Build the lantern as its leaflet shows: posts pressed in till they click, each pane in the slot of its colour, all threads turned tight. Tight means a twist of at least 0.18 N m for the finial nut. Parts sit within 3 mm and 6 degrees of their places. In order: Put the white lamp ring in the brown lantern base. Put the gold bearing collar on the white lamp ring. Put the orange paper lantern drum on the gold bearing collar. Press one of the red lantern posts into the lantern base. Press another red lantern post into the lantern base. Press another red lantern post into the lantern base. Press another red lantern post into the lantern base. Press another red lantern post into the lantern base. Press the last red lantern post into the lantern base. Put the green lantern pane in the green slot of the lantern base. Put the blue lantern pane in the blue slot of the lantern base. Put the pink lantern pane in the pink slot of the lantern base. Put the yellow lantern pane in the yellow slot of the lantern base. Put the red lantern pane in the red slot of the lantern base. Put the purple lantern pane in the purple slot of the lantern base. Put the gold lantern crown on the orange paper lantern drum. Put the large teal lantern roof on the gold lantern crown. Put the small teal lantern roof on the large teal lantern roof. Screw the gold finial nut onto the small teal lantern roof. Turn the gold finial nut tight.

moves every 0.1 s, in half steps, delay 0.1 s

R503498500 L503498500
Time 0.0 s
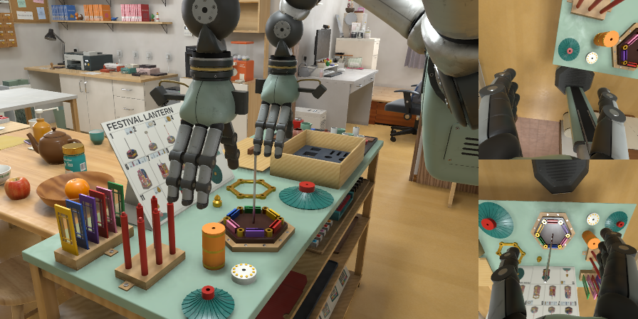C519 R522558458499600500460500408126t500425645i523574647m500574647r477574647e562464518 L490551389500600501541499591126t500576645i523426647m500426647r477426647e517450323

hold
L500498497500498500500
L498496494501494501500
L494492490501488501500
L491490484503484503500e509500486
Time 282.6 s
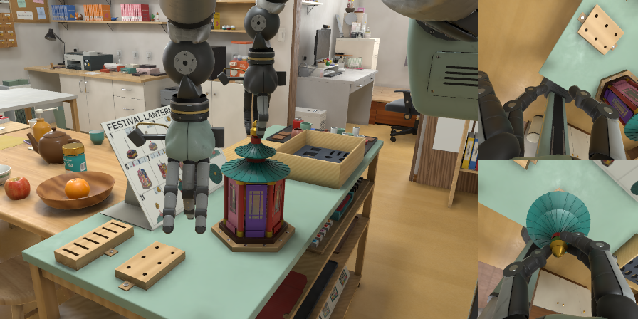C519 R511555471500600500499500600020t500482644i523511646m500519646r477588641e556438515 L481569401500600500499500600033t500526644i523397629m500476647r477397629e490466335

R500502494500610500500r500497502e492526514
R499502496501610501500r500496503
R499502496501610499500r500494503
R497502497501610499500r500499500
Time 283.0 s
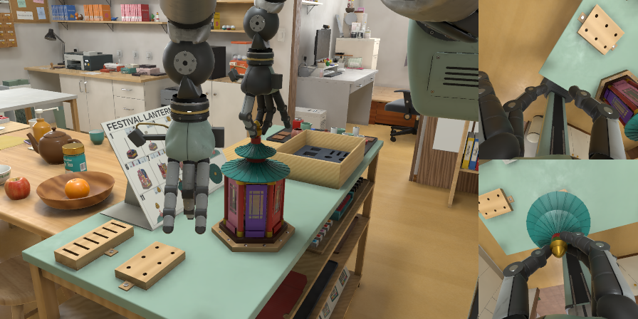C519 R511555470499600500566500575019t500482644i523511646m500519646r477587641e554443518 L481569401500600500499500600033t500526644i523397629m500476647r477397629e490467335

R497502500500612500500
R497502500501612501500r500499500e492526511
R499502501503610500500r500496502
R497502503501610499500
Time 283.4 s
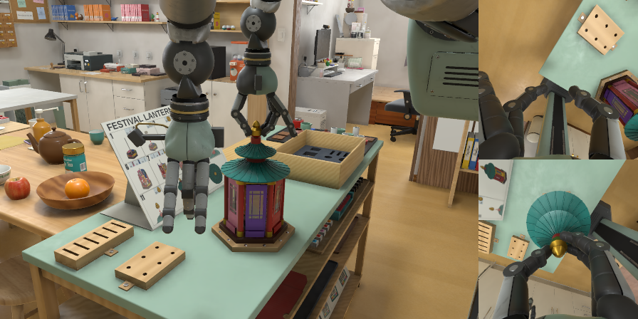C519 R509555470500600500600500491019t500482644i523511646m500519646r477584643e553449521 L481568401500600500499500600033t500526644i523397629m500476647r477397629e490466335

R499502504500610500500r500496502
R500502506500610500500e496526510
R500504506500610500500
R501502507503612500500
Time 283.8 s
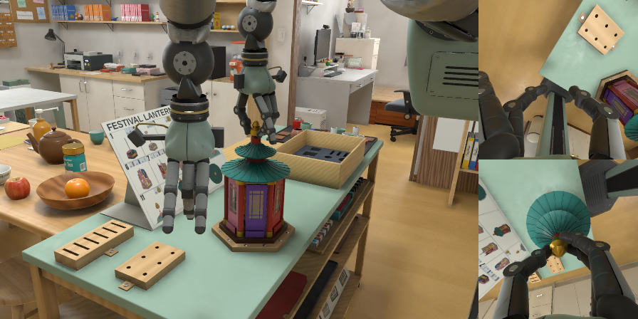C519 R508555471500600500561500421019t500482644i523511646m500519646r477579645e552455524 L481569401500600500499500600033t500526644i523397629m500476647r477397629e490467335

R501502507501612499500e499506501
R504504507500610500500e501498501
R506502506501610501500e501506507
R506502506501610501500e501502504
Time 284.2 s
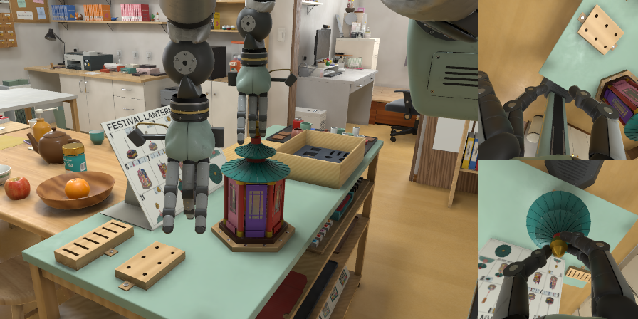C519 R508555472500600500482500402019t500482644i523511646m500519646r477579645e552457525 L481568401500600500499500600033t500526644i523397629m500476647r477397629e490466335

R506502506500610500500e501506504
R507502504500610500500e503502503
R508502503500612500500e503500503
R510502501501610499500e500510506
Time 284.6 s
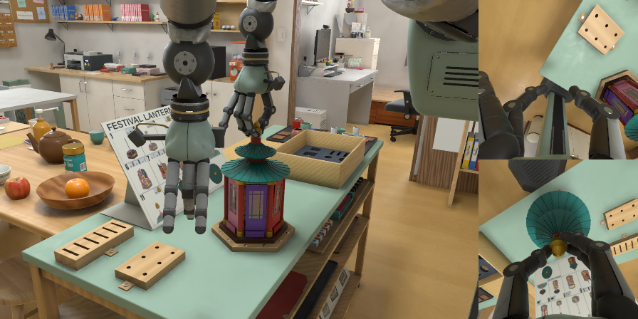C519 R509555473500600500415500447019t500482644i523511646m500519646r477579645e553457527 L481569401500600500499500600033t500526644i523397629m500476647r477397629e490467335

R510504501501602499500e497520508
R507504501501564501500
hold
hold
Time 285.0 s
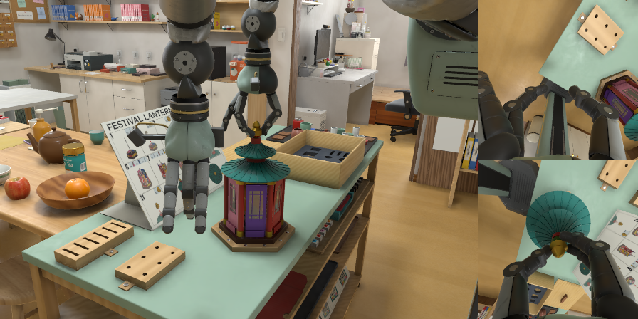C519 R510555473500600500400500503019t500482644i523511646m500519646r477579645e553459529 L481568401500600500499500600033t500526644i523397629m500476647r477397629e490466335

hold
R501500501t500511496i500493497m500491497r500499500
R503500500500500500500t500504499i500498499m500497499
R503500500t500499500i500501500m500501500r500501500
Rr500501500
Rt500499500i500501500m500501500
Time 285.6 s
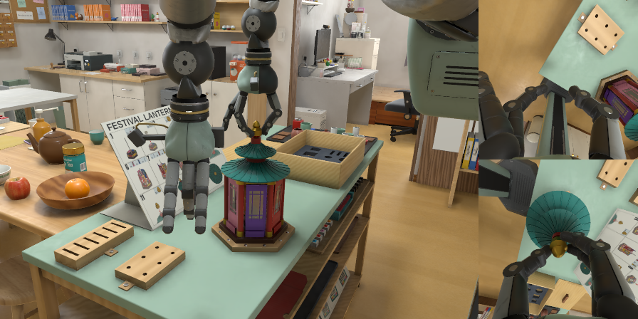C519 R510555473500600500400500505021t500481645i523512646m500520646r477578645e553459529 L481569401500600500499500600033t500526644i523397629m500476647r477397629e490466335

Ri500501500m500501500
Rt500498500i500503500m500503500
Rt500493500i500510500m500507500r500508496
Rt500492500i500514500r500513492
Rt500494500i500511500m500504500r500514492
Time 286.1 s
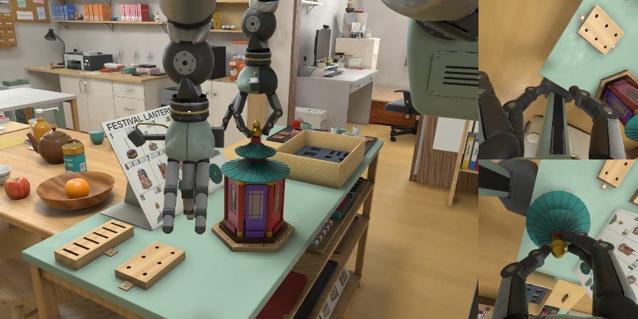C519 R510555473500600500400500504031t500477645i523518646m500525646r477583643e553459529 L481569401500600500499500600033t500526644i523397629m500476647r477397629e490466335

R503498500500494500500t500498500i500505500m500500501r500512492
R501496501500466500500r500511491
R499496501499434499500m500498500r500506495
R497498500499410499500i500499501e497482486
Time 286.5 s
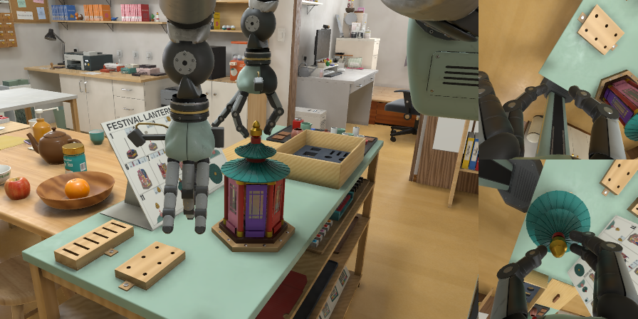C519 R509555473500600500401500487036t500473645i523526646m500527647r477597634e553459528 L481569401500600500499500600033t500526644i523397629m500476647r477397629e490466335

R497498500500396500500m500499500r500503498
R497498497499390501500r500504496e499474482
R499498496497390500500
R499498496499390501500r500504497
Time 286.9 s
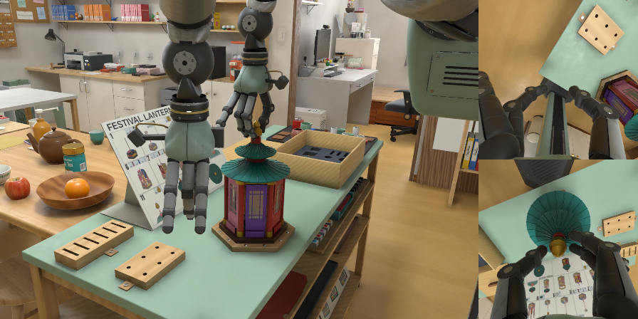C519 R508555473500600500431500428035t500473645i523525647m500526647r477599632e553454525 L480569401500600500499500600033t500526644i523397629m500476647r477397629e490466335

R501498496500390500500e499476479
R503498494500388500500
R503498494499390501500
R504498493497390500500e501476482
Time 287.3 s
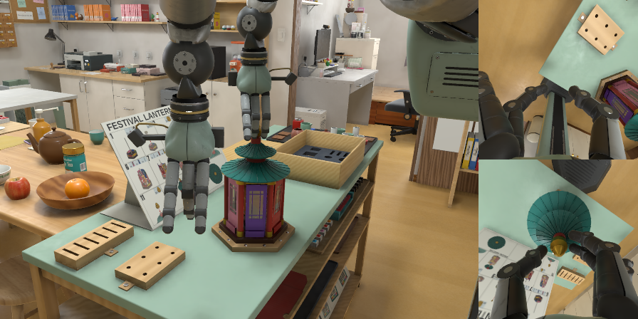C519 R508555471500600501518501402035t500473645i523525647m500525647r477603629e553448521 L481569401500600500499500600033t500526644i523397629m500476647r477397629e490467335

R507498496500390500500e500472475
R507498496499392501500e501474476
R507498496497390500500e504476479
R508498497499388501500e504476479
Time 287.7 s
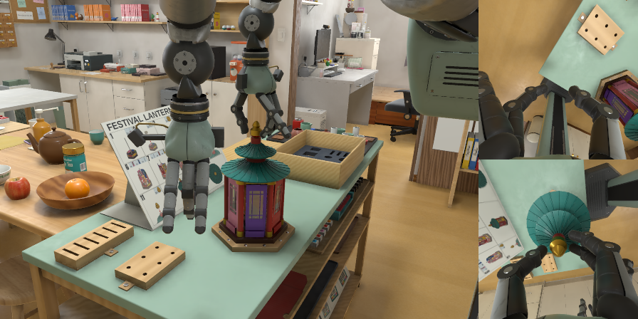C519 R508555470500600500585500447035t500473645i523525647m500525647r477603629e554443517 L481569401500600500499500600033t500526644i523397629m500476647r477397629e490466335

R510500499499390501500e504478479
R511498500500390500500e504478479
R510498501500390500500e506478480
R510498504497390500500e506478480
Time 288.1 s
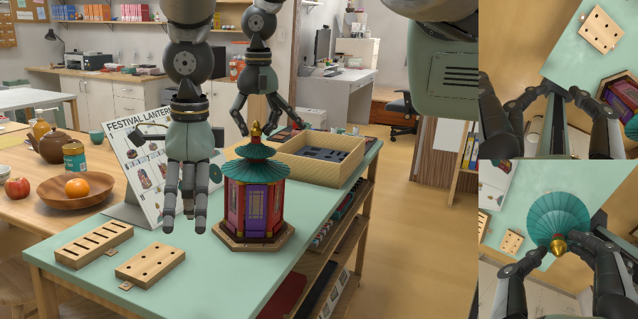C519 R510555470500600501596500528035t500473645i523525647m500525647r477603629e555437512 L481569401500600500499500600033t500526644i523397629m500476647r477397629e490467335

R509498506497390500500e504492496
R509498506499392501500e503498500
R507500507499390501500e501504507
R506498508499388501500e500504506
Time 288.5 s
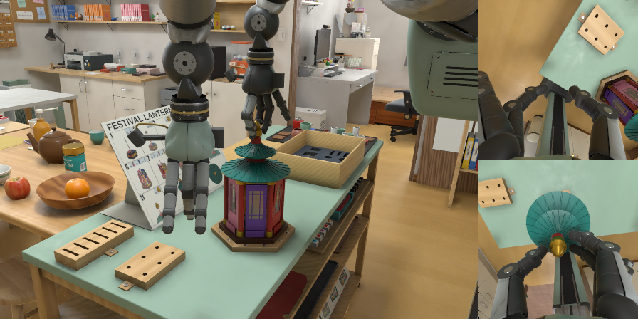C519 R511555471500600500545500589035t500473645i523525647m500525647r477603629e557434510 L481569401500600500499500600033t500526644i523397629m500476647r477397629e490467335

R504498507500390500500e499508510
R504498507500390500500e499510510
R501500507499390499500e499506504
R499498507497390500500
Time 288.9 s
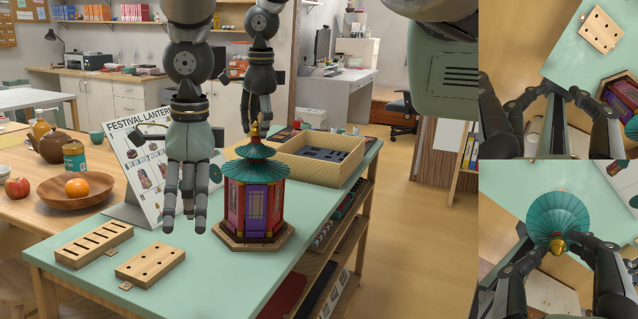C519 R511555472500600500473500596035t500473645i523525647m500525647r477603629e557435512 L481569401500600500499500600033t500526644i523397629m500476647r477397629e490467335

R499498507499398501500t500501500i500497500m500498500
R501498504500436500500t500505500i500494500m500495500
R504498501500476500500m500495500
R503498500i500494500m500495500
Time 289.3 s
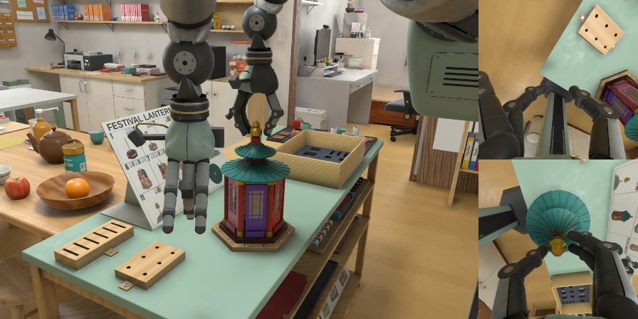C519 R511555473501600500417501556030t500475645i523522647m500523647r477603629e558433510 L481569401500600500499500600033t500526644i523397629m500476647r477397629e490467335

Rt500505500i500494500m500495500
Ri500494500m500495500
Rt500504500i500494500m500498500
Rt500499500i500494500m500500499
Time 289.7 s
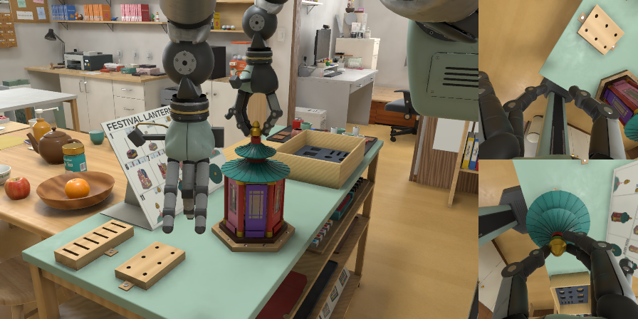C519 R511555473500600500417501556022t500479645i523515647m500519647r477603629e558433510 L481569401500600500499500600033t500526644i523397629m500476647r477397629e490467335

Rt500501500i500498499m500498499
Rt500507498i500495498m500493498r500498502
Rt500512496i500492496m500489497r500494505
Rt500512496
R503498500500506500500i500492497m500490497r500494505
